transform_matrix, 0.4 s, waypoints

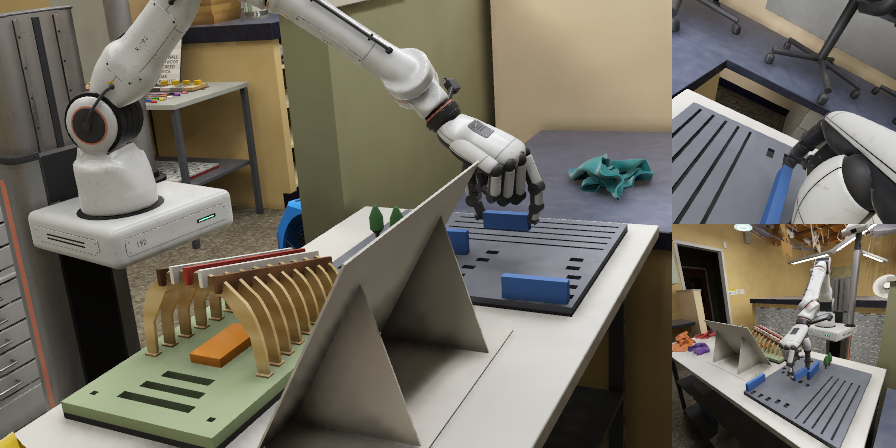R 727 341 102, 1 16 -99, 100 9 2, 52, tips 21 17 177, 21 118 178, 9 63 91, -14 58 81, -31 59 73. Base. Camera 1469 -928 575, -64 71 -31, 76 64 -10
matrix: -0.088 0.996 0.005 0.727 0.983 0.086 0.163 0.341 0.162 0.019 -0.987 0.102; gripper: 0.052; thumb: 0.021 0.017 0.177; index: 0.021 0.118 0.178; middle: 0.009 0.063 0.091; ring: -0.014 0.058 0.081; little: -0.031 0.059 0.073
base: 0.000 0.000 0.000

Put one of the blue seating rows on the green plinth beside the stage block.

matrix: -0.076 0.997 -0.014 0.697 0.987 0.077 0.139 0.254 0.139 -0.003 -0.990 0.143; gripper: 0.036; thumb: 0.022 0.036 0.175; index: 0.023 0.100 0.176; middle: 0.009 0.064 0.089; ring: -0.015 0.060 0.080; little: -0.030 0.059 0.073
